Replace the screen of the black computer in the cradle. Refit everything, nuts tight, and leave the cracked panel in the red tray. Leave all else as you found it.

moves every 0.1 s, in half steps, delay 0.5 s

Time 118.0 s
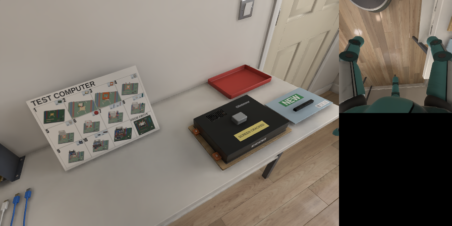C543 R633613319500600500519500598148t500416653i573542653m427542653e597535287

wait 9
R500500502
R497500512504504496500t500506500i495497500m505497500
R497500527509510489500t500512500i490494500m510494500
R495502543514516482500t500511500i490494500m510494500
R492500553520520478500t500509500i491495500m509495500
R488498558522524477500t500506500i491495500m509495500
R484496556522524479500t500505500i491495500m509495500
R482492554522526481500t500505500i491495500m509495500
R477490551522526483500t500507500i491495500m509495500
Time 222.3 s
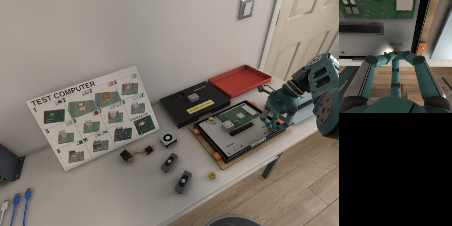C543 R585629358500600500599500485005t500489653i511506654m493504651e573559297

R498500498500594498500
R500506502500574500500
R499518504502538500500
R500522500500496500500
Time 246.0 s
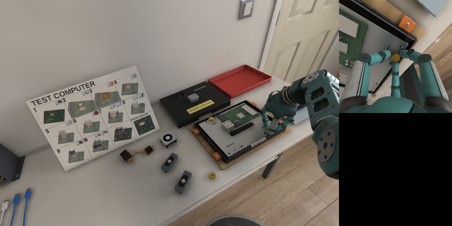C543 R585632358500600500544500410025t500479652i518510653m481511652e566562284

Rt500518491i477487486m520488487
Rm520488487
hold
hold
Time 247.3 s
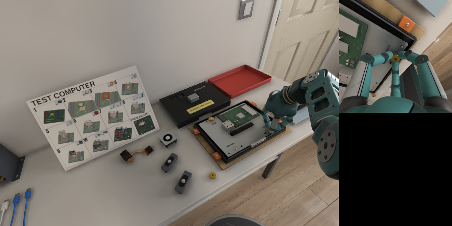C543 R585632358500600500544500410015t500484652i513508652m486508652e565562283

Rt500515493i480489488m521489488
Rm521488487
Rt500515492
hold
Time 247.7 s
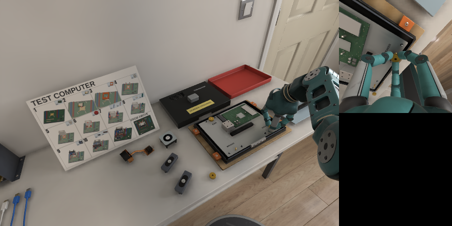C543 R585630358500600500544500410015t500485652i513508652m486508652e565562283

hold
R490482498500498500500
R475470492500496500500
R445476482500490500500
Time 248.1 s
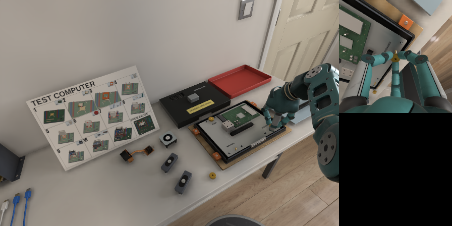C543 R585627358500600500545500410015t500485652i513507652m485508652e565562283

R417492469500484500500
R401500464500480500500
R398502463500478500500
R399502466500480500500t500517491i477487485m524487484
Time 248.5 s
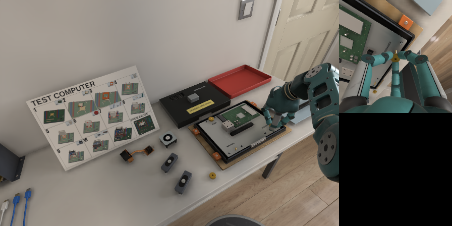C543 R585627358500600500545500410015t500485652i513507652m485508652e565562282

R401502466500480502500t500519489i474486482m527485481
R401502464500480502500t500521488i472485480m529484479
R399500464500480502500i472485480m529484479
R399500466500480502500i472485480m529484479
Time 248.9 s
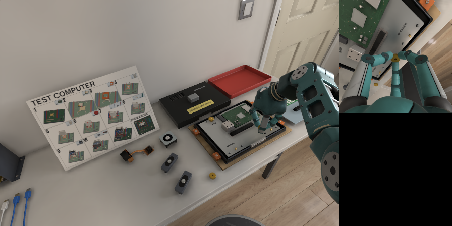C543 R569623352500600500554500416015t500485652i513507652m485508652e562562274

R397502465500480502500i472485480m529484479
R399502464500480502500
R401504466500480502500i472485480m529484479
R405516467500480502500i472485480m529484479
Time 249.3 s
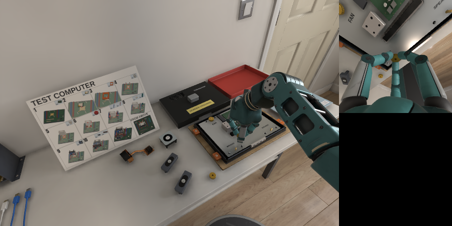C543 R550624346501600500565499424015t500485652i513507652m486508652e564561266

R416532471500484502500i472485480m529484478
R450554483500490502500i472486480m529484478
R481570494i472486480m529484478
R498560498i472486480m529484479
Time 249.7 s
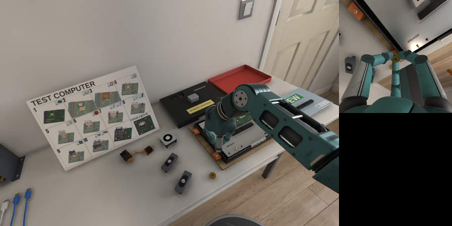C543 R527624337501600500576499435014t500485652i513507652m486508652e568561267

R502536500i472486480m529484479
Ri472486480m529484479
R502506500t500519490i474488483m527486482
Rt500521488i472486480m529484479
